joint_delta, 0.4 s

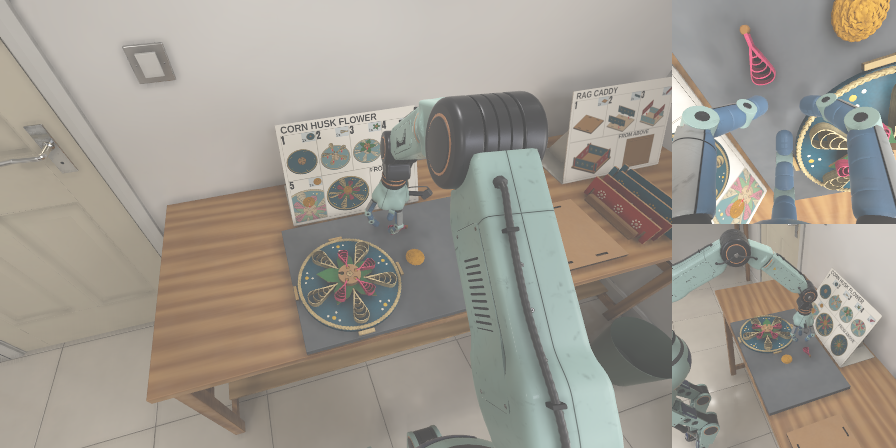R joints 11 46 79 2 48 -142, 563 -112 84, -1 0 -100, -65 76 1, 35, tips 0 -26 146, 22 13 147, -22 13 146. Torso joints 269. Base. Camera 47 188 755, 62 -19 -76, -29 -96 0

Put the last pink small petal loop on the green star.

R528548447504500273499t500500500i499499500m500500500 B500500500
